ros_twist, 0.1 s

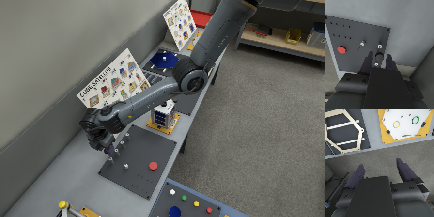R 170 -441 278, 0 0 -100, 0 -100 0, 94. L 400 608 135, 0 0 -100, 100 -1 0, 39. Base. Camera 21 858 862, 27 -59 -76, -90 -43 0

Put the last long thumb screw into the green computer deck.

right_twist: {linear: {x: 0.000, y: 0.000, z: 0.000}, angular: {x: 0.00, y: 0.00, z: 0.00}}
right_gripper: {position: 0.094}
left_twist: {linear: {x: 0.000, y: 0.002, z: -0.007}, angular: {x: 0.00, y: 0.00, z: 0.00}}
left_gripper: {position: 0.039}
cmd_vel: {linear: {x: 0.000, y: 0.000}, angular: {z: 0.00}}
